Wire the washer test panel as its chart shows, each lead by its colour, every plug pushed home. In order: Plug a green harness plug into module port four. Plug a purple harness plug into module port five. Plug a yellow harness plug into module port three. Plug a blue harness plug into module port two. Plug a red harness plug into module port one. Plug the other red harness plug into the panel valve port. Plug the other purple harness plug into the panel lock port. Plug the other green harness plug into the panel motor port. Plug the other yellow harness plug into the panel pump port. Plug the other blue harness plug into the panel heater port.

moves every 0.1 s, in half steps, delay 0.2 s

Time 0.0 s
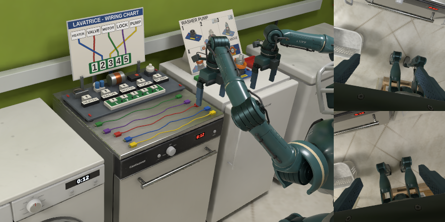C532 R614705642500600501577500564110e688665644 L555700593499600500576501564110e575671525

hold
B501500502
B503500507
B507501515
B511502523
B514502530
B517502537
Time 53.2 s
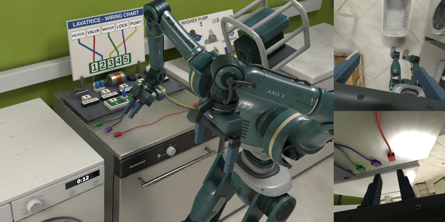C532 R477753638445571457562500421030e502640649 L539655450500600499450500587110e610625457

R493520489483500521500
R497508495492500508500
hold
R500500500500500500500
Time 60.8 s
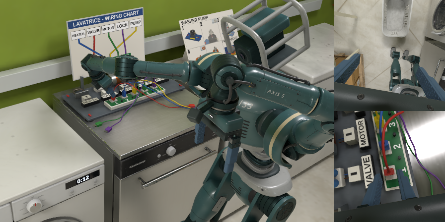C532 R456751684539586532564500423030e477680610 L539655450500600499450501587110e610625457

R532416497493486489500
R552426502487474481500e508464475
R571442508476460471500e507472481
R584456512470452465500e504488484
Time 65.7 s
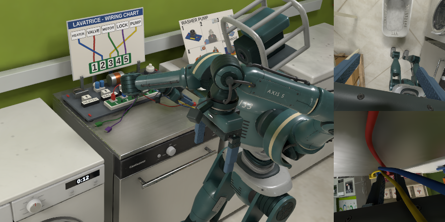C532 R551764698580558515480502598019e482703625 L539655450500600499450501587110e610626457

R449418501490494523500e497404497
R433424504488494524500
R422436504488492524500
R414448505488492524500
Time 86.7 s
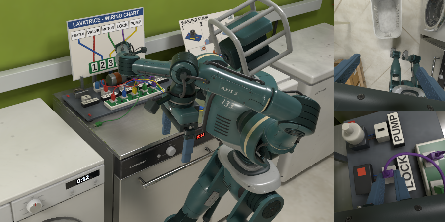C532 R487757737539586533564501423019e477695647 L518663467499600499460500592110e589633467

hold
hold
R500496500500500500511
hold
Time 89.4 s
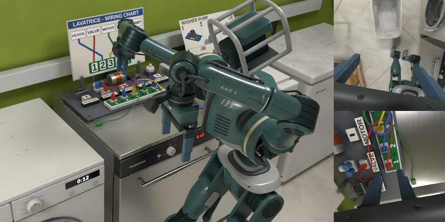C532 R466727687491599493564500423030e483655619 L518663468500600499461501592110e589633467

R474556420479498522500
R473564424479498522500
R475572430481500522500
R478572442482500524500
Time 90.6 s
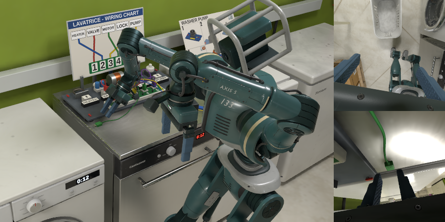C532 R452760651449574456565500424030e479662627 L518662468500600499461500592110e589633467

R500500500500498500500
R499498498
hold
hold
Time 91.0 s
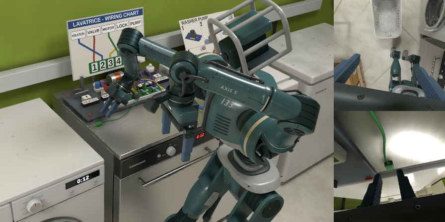C532 R452760651449574456565500424030e479662627 L518663468500600499460500592110e589633467

hold
R497508497492500510500
R492516492484500519500
R490520494482500519500
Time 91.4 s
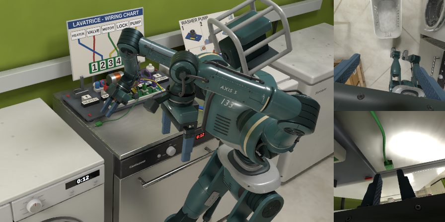C532 R452760651449573455566500425030e479662627 L518663468500600499460500592110e589633467

R490520492484498519500
R486520487489500513500
R483522484
R484518486500500500500
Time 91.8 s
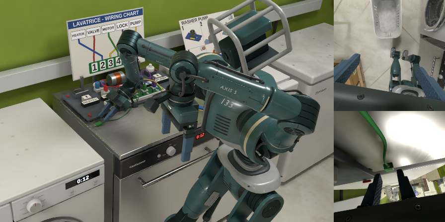C532 R449765649439559447566500425030e478668637 L518663468500600499460500592110e589633467

R489514489
R492510494
R497506497
hold
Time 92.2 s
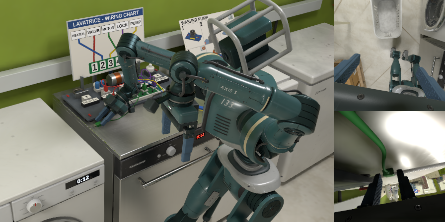C532 R446768646439558446566500425030e477671638 L518663468500600499460500592110e589633467

R500500500
R500500500500500500470
hold
hold
hold
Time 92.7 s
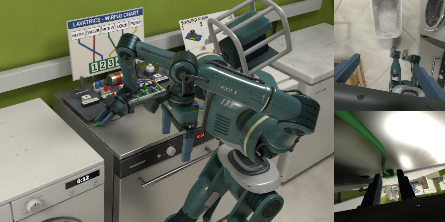C532 R446769646439558447566500425024e477672638 L518663468500600499460500592110e589633467

hold
hold
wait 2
R500476500508500490500
R498450501516500481500
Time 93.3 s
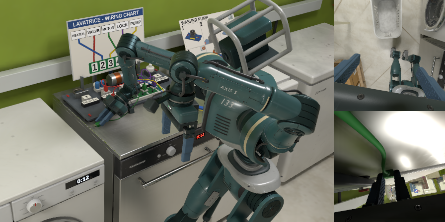C532 R446769646439558447566500425019e477672638 L518663468500600499460500592110e589633467

R498428499519500478500
R501412502519500478500
R500404506519502478500
R501400510518502476500
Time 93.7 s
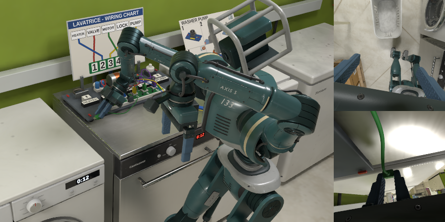C532 R446756646448572454566500425019e479661627 L518663468500600499460501592110e589633467

R502398516518500476500
R504400524519500478500
R506404531519500478500e532472464
R506406538519500478500e524480481
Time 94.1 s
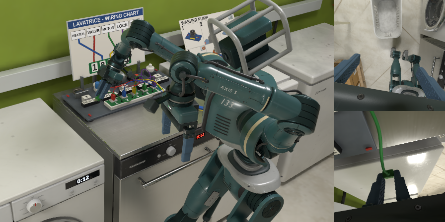C532 R447731650463587468565500424019e490645607 L518663468500600499460501592110e589633467

R509412547517500477500e513488494
R513420555518500476500e502494506
R515428564519500478500
R515434571519500478500
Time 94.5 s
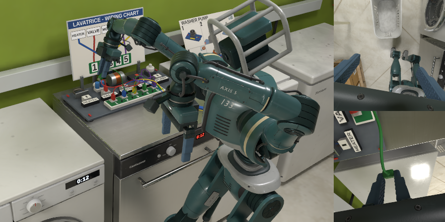C532 R449711660479596481565499424019e494642606 L518663468500600499461500592110e589633467

R517444576519500478500
R518450580519500478500
R521458584519502478500e485508552
R522464587519502478500e487508558
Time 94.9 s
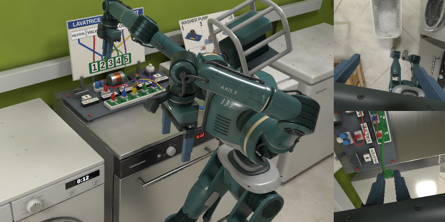C532 R452699675493600494565500424019e492643611 L518663468500600499460500592110e589633467

R520472590519500478500e483516560
R521480592519500478500e481522561
R521488594521500478500e482526563
R523494593520500476500e486530562
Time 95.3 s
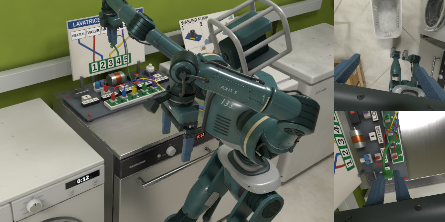C532 R457692694510599508564499423019e488645623 L518663468500600499460500592110e589633467

R523504591519500478500
R520518590519500478500
R517542576521500478500
R513566555521500478500
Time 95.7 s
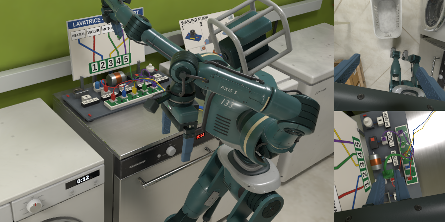C532 R462691715527594521563499422019e485652637 L518663468500600499460500592110e589633467

R505586526519500478500
R501598504518500481500
R502600491511500489500
R506600490
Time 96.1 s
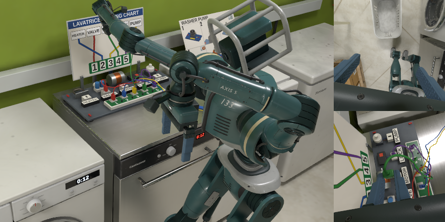C532 R464707724543584534563500422019e480667642 L518663468500600499460500592110e589633467

R508598492
R506598492e493544489
R504588493e496536493
R504576493e498534492
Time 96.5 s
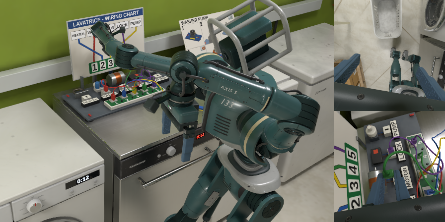C532 R466732722546581537563500422019e475684635 L518663468500600499460500592110e589633467

R505558495
R503546495
R501534498
R501526498
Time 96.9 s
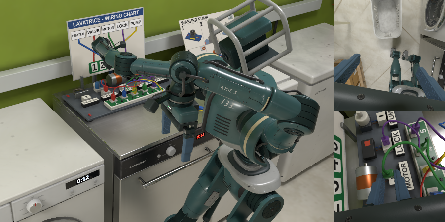C532 R466746721545581537563500422019e475691634 L518663468500600499460500592110e589633467

hold
R500504500
hold
hold
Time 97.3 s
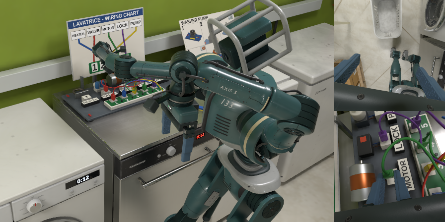C532 R467750721545581537563500422019e475693634 L518663468500600499460500592110e589633467

R502510499
R501518498500498500500
R501520498
R499516498
R500512500
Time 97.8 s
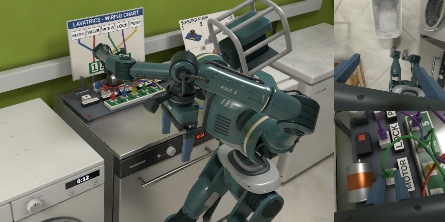C532 R467752721545581537564500423019e475694634 L518663468500600499460501592110e589633467

R500510500
R500514500
R500518500e502504499
R500522500500500500500e501506504
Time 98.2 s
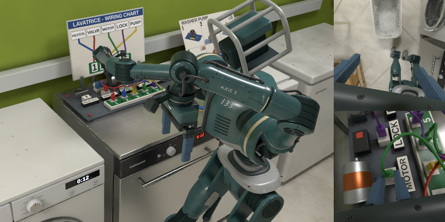C532 R467755721545581538564500423019e475696634 L518663468500600499460500592110e589633467

R500526500e502510501
R500524500e501508504
hold
R500506500
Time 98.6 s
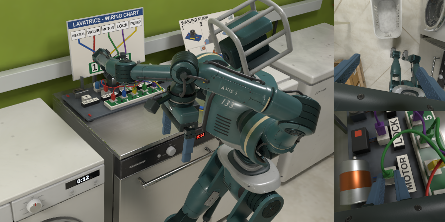C532 R467757721546580539564501423019e475697634 L518663468499600499460500592110e589633467

R500498500
R500496500
hold
hold
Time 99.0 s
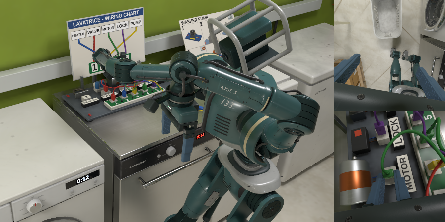C532 R467757721545581538564500423019e475697634 L518663468500600499460501592110e589633467

R500496500500500500511
hold
hold
hold
R493488498
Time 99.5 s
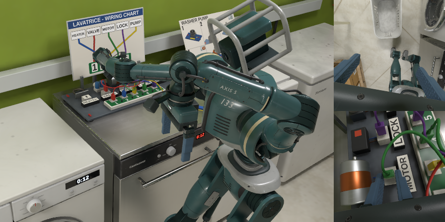C532 R467757721545581538564500423027e475696634 L518663468500600499460501592110e589633467

R486464493
R481436493
R482416496e498452501 Le498500501
R484404502e502444506
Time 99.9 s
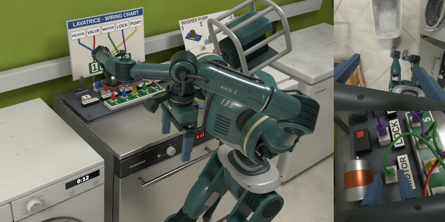C532 R465751720545581538564500423030e475693634 L518663468500600499460501592110e589633467

R487400506e505446509
R491398506
R493398506
R495398505e510450516
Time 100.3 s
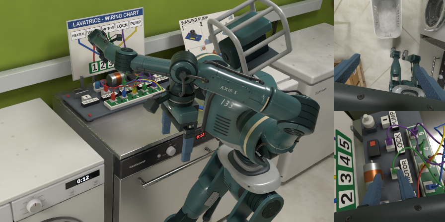C532 R462732720545581538564501423030e475683635 L518663468500600499460500592110e589633467

R497398503e513448517
R512404497494494493500e513450511
R537418490483484484500e510462499
R563442481473476478500e504476478
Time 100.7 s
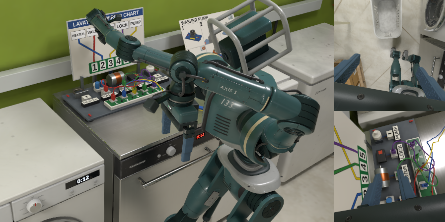C532 R461709721545581538564501423030e477672638 L518663468500600499460501592110e589633467

R584472475468472475500e500484463
R586492473471474477500e497498457
R568502477476480482500e495508466
R554506483481484484500e494512479
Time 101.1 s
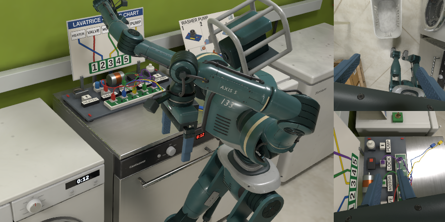C532 R474696718551580531574478436030e478665634 L518663468500600499460501592110e589633467

R550508486482484486500e495514483
R538508488485488492500e495514489
hold
R504500499499500498500
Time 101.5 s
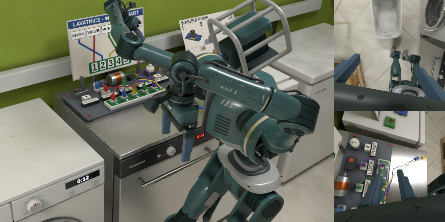C532 R487697713556578526578459453030e477668628 L518663468500600499460501592110e589633467

hold
R500500500
R498500499
R495500495 B497499500
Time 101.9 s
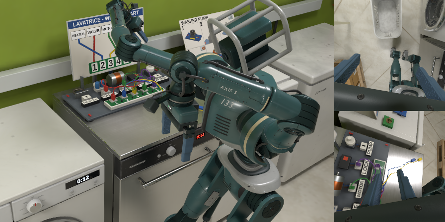C532 R489697713557578525578457455030e477669627 L518663468500600499460501592110e589633467

R490500492 B494498500
R487500489 B491497500
R484500486 B489497500
R479500483 B488496499
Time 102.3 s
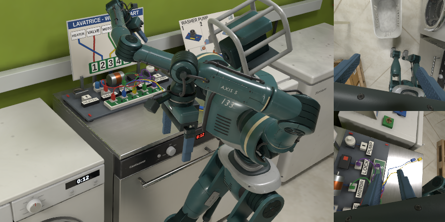C532 R489697712557578525578457455030e478669628 L519663469500600499460500592110e590633468

R478500481 B487495499
R478502481 B487495500
R479502483 B488496500
R483500484 B489497499
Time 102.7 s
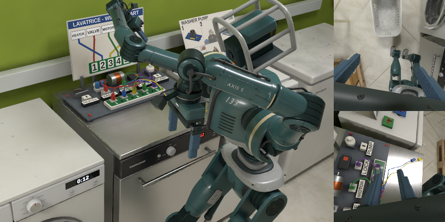C532 R489697712557578525578457455030e482670629 L523663472500600499461500592110e594633471

R486500485e502496491 B491497499
R489500491 B493498500
R493500496 B496499500
hold
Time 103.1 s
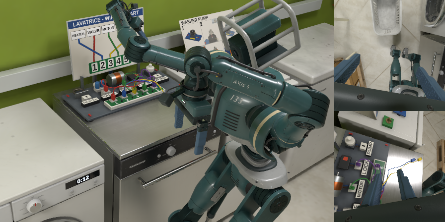C532 R489697713557578525578457455030e486670631 L527663476500600499461500592110e597633475

hold
hold
hold
hold
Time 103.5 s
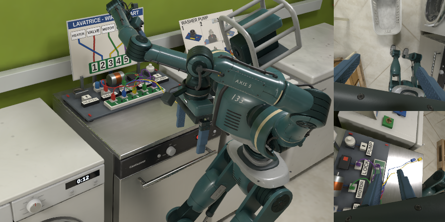C532 R489697713557578525578457455030e487670631 L527663477500600499461500592110e598633475

R521506494493494496500
R542512487483488490500
R552512484480484489500
R554512485480484489500
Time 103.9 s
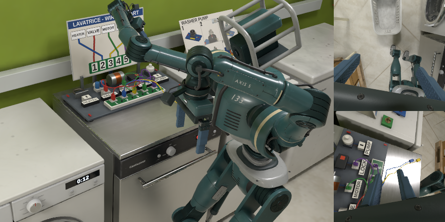C532 R492698712558578523579453459030e487670630 L527663477500600499461501592110e598633475

R567522480473480485500
R584534475464474483500e500512475
R592540471460474482500e497526480
R590544472460474482500e496528486
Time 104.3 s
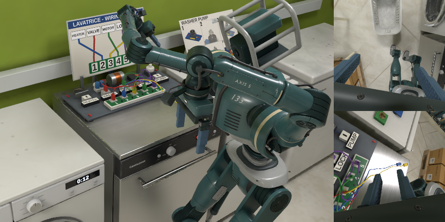C532 R506703707563576518578440482030e487670625 L527663477500600499461501592110e598633475

R586550475458474482500
R584554475457474485500
R582560474455474487500e495522505
R578562475455476487500
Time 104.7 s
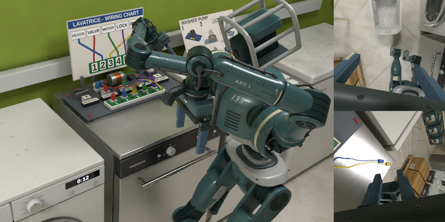C532 R529715701571570507568430523030e487674622 L527663477500600499461500592110e598633476

R573566478456476489500
R573572478454476490500
R567574480454478492500
R561576481455480494500
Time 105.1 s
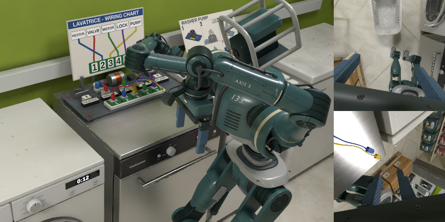C532 R544728696575566498556437554030e486677624 L527663477500600499461500592110e598633475

R557582482453480494500e495540549
R554582483453480496500e498548552
R544576486454480498500e499542550
R536564488452482499500e502546545 Le503494497
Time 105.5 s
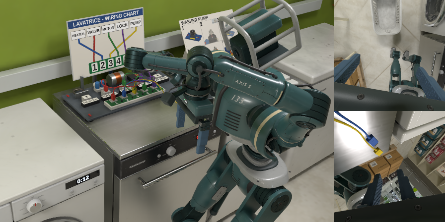C532 R559748691580558487541463584030e484686637 L527663477500600499461500592110e598634476

R527552493452482499500e504544536
R519538495455484502500e505542528
R512518497471492502500e503530512
R504506499e501510504
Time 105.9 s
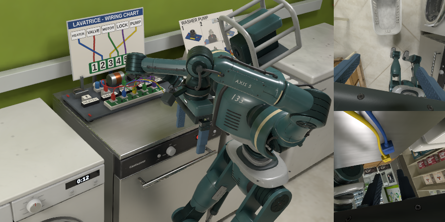C532 R565759689583551479529492595030e485693644 L527663477500600499461500592110e598633475

Re500500500
hold
R502502499
R514514496500498500500
R526528495
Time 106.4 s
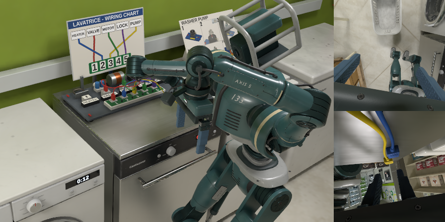C532 R566761689583550476527500596030e486697646 L527663477500600499461500592110e598633475

R529530494
R526526495
R521518494
R515514496
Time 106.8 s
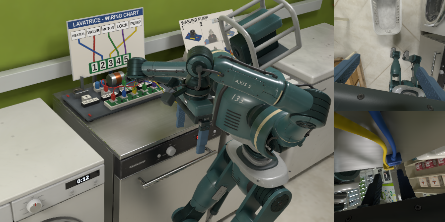C532 R571766688584550477526500596030e487701649 L527663477500600499461500592110e598633475

R510508497
R504504499
R502502499
hold
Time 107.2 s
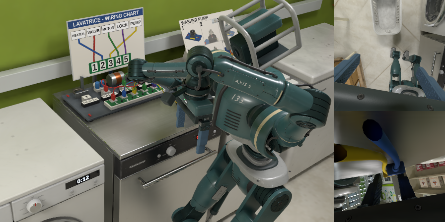C532 R574769687584550477526500596030e487703650 L527663477500600499461500592110e598633475

hold
R500500500500500500470
hold
hold
hold
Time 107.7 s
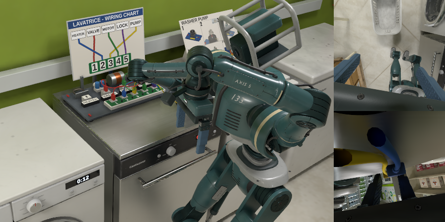C532 R574769687584550477526500596026e487703650 L527663477500600499461500592110e598633475

R500496500501498502500
R497476503497494513500
R492456508495488526500
R483440521494486533500
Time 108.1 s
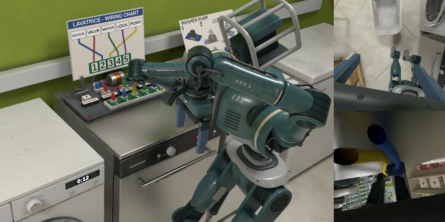C532 R574769687583550478526500597019e487702650 L527663477500600499461501592110e598633475

R475434536494486531500
R465438553491486529500
R457442570491484529500e522418529
R453450579494484531500e528428536
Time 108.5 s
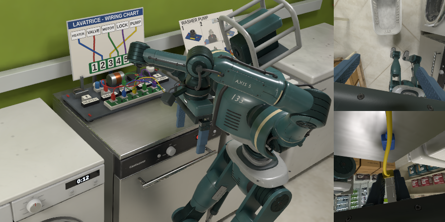C532 R569755693570569483514510599019e488678654 L527663477500600499461501592110e598633475

R454460581494486531500
R452466583494486531500
R453470585494484533500
R453476585494484533500
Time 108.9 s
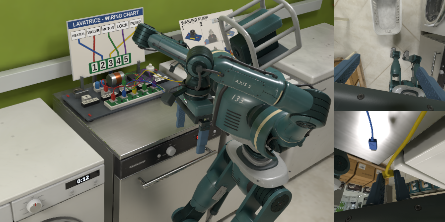C532 R561746708556582486501516599019e492667660 L528663477500600499461500592110e598633475

R451478588494484531500
R451482588494486531500
R451486586494486533500
R448490583494486533500e552494563
